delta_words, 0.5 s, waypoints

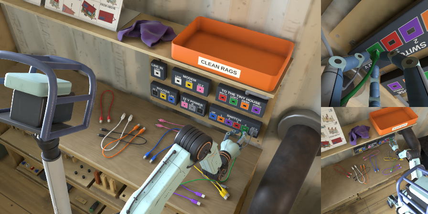R 375 1160 1000, 60 1 80, -31 -92 25, 22, tips 0 -19 147, 17 10 147, -17 10 147. Base. Camera 1298, 0 70 72, 100 0 0

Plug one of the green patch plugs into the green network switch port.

R right 2 tipaway 0 close 16t500509500i492495500m508495500 B500500500
